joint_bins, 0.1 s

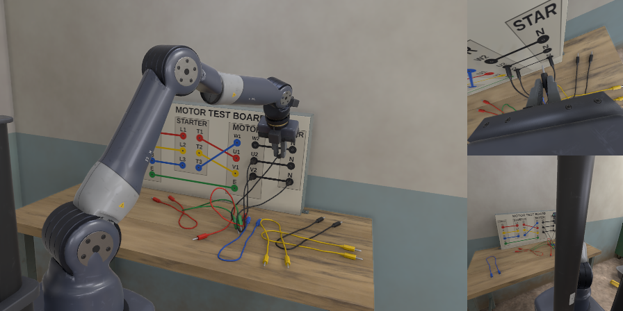R joints 27 37 56 16 58 -28, 651 -243 232, 53 -1 -85, -7 -100 -3, 12. Torso joints 392. Base. Camera -459 -458 503, 92 30 -25, 32 -94 5

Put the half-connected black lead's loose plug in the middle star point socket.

131 134 119 130 131 122 1 128 128 128 128
